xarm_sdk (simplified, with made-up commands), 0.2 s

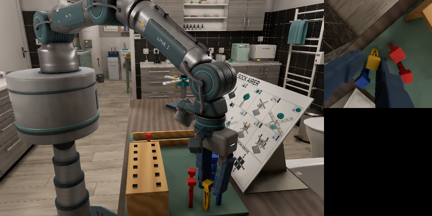R 281 -704 76, 0 0 -100, -20 98 0, 27. Base. Camera -20 -1060 413, 43 85 -31, 89 -46 -1
arm.set_servo_cartesian([281.3, -703.6, 75.8, -179.8, 0.0, -168.3])
arm.set_gripper_position(252)
base.move(0.0, 0.0, 0.0)

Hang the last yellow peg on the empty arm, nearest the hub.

arm.set_servo_cartesian([281.3, -703.3, 76.0, -179.8, 0.0, -168.3])
arm.set_gripper_position(0)
